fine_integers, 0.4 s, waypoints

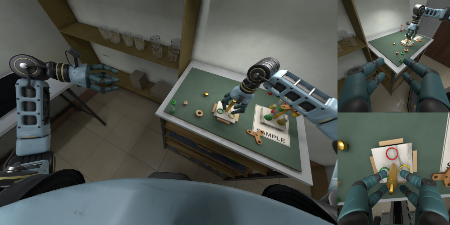R 467 -283 92, 3 2 -100, -52 -86 -3, 26, tips 18 -21 131, 19 21 131, -19 21 131, -19 -21 131. L 458 240 249, 31 -86 -41, -93 -36 5, 39, tips 19 28 131, 19 -27 131, -19 -27 131, -19 27 131. Base. Camera 123 5 553, 54 3 -84, 6 -100 0
46690,-28348,9196,-30024,8355,-302,2586,1833,-2118,13086,1857,2088,13106,-1857,2099,13125,-1857,-2091,13086,45771,23969,24899,18328,-12147,11445,3864,1857,2761,13142,1857,-2722,13125,-1857,-2722,13125,-1857,2721,13125,0,0,0

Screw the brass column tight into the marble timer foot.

46736,-30309,9186,-30085,-8573,-446,2607,1831,-2165,13046,1857,2078,13112,-1857,2088,13130,-1857,-2088,13063,45772,23967,24901,18330,-12154,11455,3818,1858,2784,13115,1857,-2670,13121,-1857,-2670,13121,-1857,2669,13121,-6,-3,3
